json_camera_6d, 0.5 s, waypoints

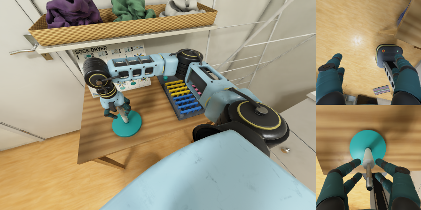R -174 32 487, 1 56 83, 96 -24 15, 31, tips 19 -24 131, 19 23 131, -19 23 131, -19 -23 131. L -483 250 229, 0 59 81, 79 -50 36, 112, tips 19 66 131, 19 -66 131, -19 -66 131, -19 66 131. Base. Head -38 54. Camera 570, 0 -59 -81
{"right": {"position": [-0.174, 0.032, 0.487], "rotation": [-0.282, -0.792, 0.542, 0.959, -0.237, 0.153], "gripper": 0.031, "thumb": [0.019, -0.024, 0.131], "index": [0.019, 0.023, 0.131], "middle": [-0.019, 0.023, 0.131], "ring": [-0.019, -0.023, 0.131]}, "left": {"position": [-0.483, 0.250, 0.229], "rotation": [-0.616, -0.637, 0.463, 0.788, -0.499, 0.361], "gripper": 0.112, "thumb": [0.019, 0.066, 0.131], "index": [0.019, -0.066, 0.131], "middle": [-0.019, -0.066, 0.131], "ring": [-0.019, 0.066, 0.131]}, "base": [0.000, 0.000, 0.000], "head": [-0.663, 0.943]}

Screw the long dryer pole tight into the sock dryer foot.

{"right": {"position": [-0.160, 0.019, 0.497], "rotation": [-0.992, -0.110, 0.057, 0.123, -0.816, 0.564], "gripper": 0.031, "thumb": [0.019, -0.024, 0.131], "index": [0.019, 0.024, 0.131], "middle": [-0.019, 0.024, 0.131], "ring": [-0.019, -0.023, 0.131]}, "left": {"position": [-0.483, 0.250, 0.229], "rotation": [-0.616, -0.638, 0.463, 0.788, -0.498, 0.362], "gripper": 0.112, "thumb": [0.019, 0.066, 0.131], "index": [0.019, -0.066, 0.131], "middle": [-0.019, -0.066, 0.131], "ring": [-0.019, 0.066, 0.131]}, "base": [0.000, 0.000, 0.000], "head": [-0.662, 0.943]}
